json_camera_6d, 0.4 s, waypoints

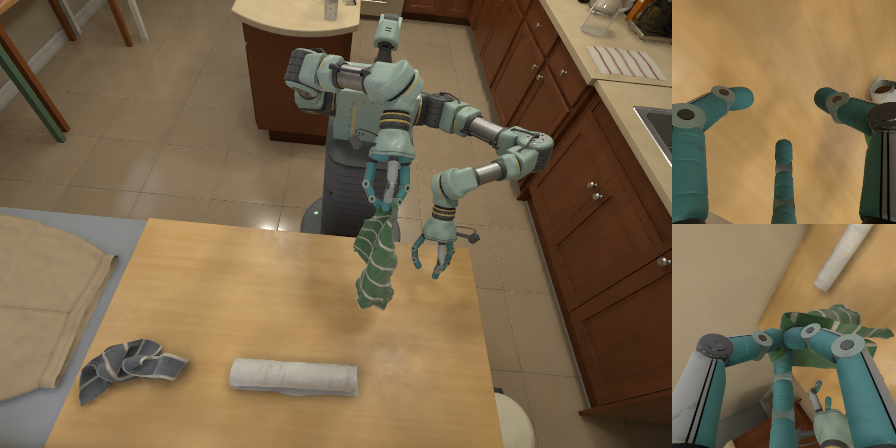R 100 -38 727, -10 99 8, 0 -8 100, 2, tips 0 -9 143, 8 3 142, -9 4 143. L 269 123 1007, -10 94 32, -2 32 -95, 60, tips 0 38 146, 33 -19 147, -33 -19 147. Base. Camera 1848, 7 -57 -82
{"right": {"position": [0.100, -0.038, 0.727], "rotation": [-0.995, -0.102, -0.012, -0.004, -0.083, 0.997], "gripper": 0.002, "thumb": [0.000, -0.009, 0.143], "index": [0.008, 0.003, 0.142], "middle": [-0.009, 0.004, 0.143]}, "left": {"position": [0.269, 0.123, 1.007], "rotation": [0.995, 0.100, 0.016, -0.017, 0.320, -0.947], "gripper": 0.060, "thumb": [0.000, 0.038, 0.146], "index": [0.033, -0.019, 0.147], "middle": [-0.033, -0.019, 0.147]}, "base": [0.000, 0.000, 0.000]}

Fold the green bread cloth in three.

{"right": {"position": [0.101, -0.037, 0.727], "rotation": [-0.995, -0.103, -0.013, -0.005, -0.084, 0.996], "gripper": 0.011, "thumb": [0.000, 0.007, 0.132], "index": [-0.014, -0.008, 0.126], "middle": [0.015, -0.009, 0.125]}, "left": {"position": [0.270, 0.124, 1.007], "rotation": [0.995, 0.100, 0.016, -0.017, 0.320, -0.947], "gripper": 0.060, "thumb": [0.000, 0.038, 0.146], "index": [0.033, -0.019, 0.147], "middle": [-0.034, -0.020, 0.147]}, "base": [0.000, 0.000, 0.000]}
